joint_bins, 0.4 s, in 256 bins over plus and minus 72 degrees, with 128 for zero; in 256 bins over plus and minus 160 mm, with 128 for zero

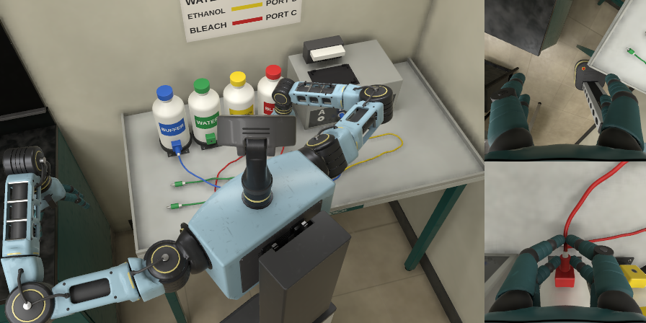R joints 52 81 -70 107 78 -73 -40, 409 -400 55, 3 -1 -100, 39 92 0, 0, tips 19 -8 132, 19 8 132, -19 13 131, -19 -13 130. L joints 99 76 -74 107 -80 112 -57, 407 367 317, 0 0 -100, 0 -100 0, 112, tips 19 66 131, 19 -66 131, -19 -66 131, -19 66 131. Torso joints 768. Base. Camera -389 349 1325, 50 -35 -79, -62 -79 -4

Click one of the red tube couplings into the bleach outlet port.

128 127 128 126 128 128 127 0 128 128 128 128 128 128 128 128 128 128 128 128 128 128 128 128 128 128 128 255 128 128 128 128 128 128 128 128 128 128 128 128 128 128 128 128
